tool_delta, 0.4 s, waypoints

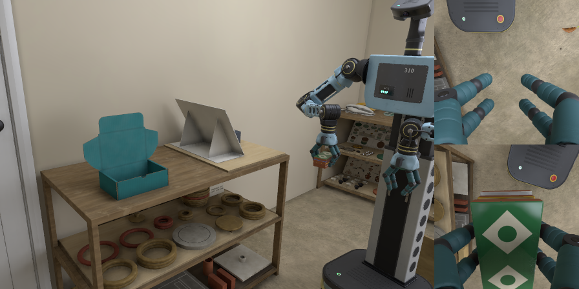R 482 474 1373, 0 100 0, 77 0 -64, 48, tips 18 -32 130, 19 32 131, -19 33 131, -19 -32 131. L 668 475 1097, -1 100 0, 56 0 -83, 34, tips 18 25 131, 19 -25 131, -19 -24 131, -19 24 131. Base. Camera 565, 1 28 96, 100 -2 0

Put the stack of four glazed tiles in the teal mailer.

R500500499500500500485t501527491i501458482m501458482r501541483 L500500500500500500501t500501500i500500500m500501500r500500500 B599564409
